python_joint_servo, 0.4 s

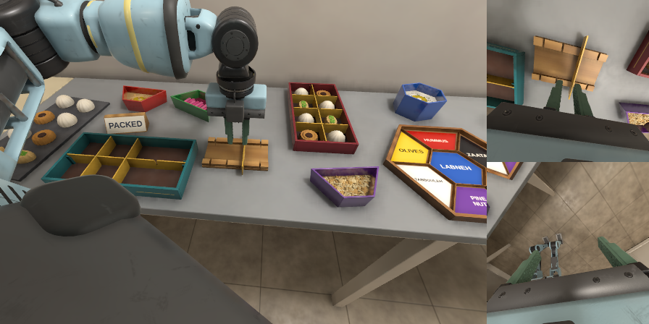R joints 157 65 -90 110 -62 115 -129, 397 -345 274, 0 0 -100, 0 -100 0, 110. L joints -42 126 75 109 100 -86 85, 491 274 75, 0 0 -100, 52 -85 0, 22. Torso joints 365. Base. Camera 194 46 405, 55 39 -74, 58 -81 0
right.servo_j([2.747, 1.133, -1.571, 1.915, -1.080, 2.011, -2.246])
right.gripper.move(0.110)
left.servo_j([-0.726, 2.206, 1.307, 1.898, 1.745, -1.510, 1.479])
left.gripper.move(0.022)
torso.move(0.365)
base.move(0.000, 0.000, 0.000)

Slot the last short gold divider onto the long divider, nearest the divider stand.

left.servo_j([-0.756, 2.246, 1.287, 1.868, 1.720, -1.462, 1.486])
